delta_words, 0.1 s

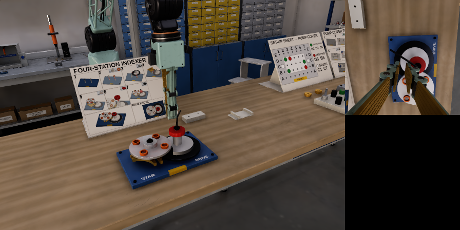R -25 346 765, 0 100 -2, 26 -2 -96, 16. Camera 494, -3 43 90, 100 6 0

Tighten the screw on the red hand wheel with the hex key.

R right 44 down 1 near 8 tipaway 1 ccw 6 close 1
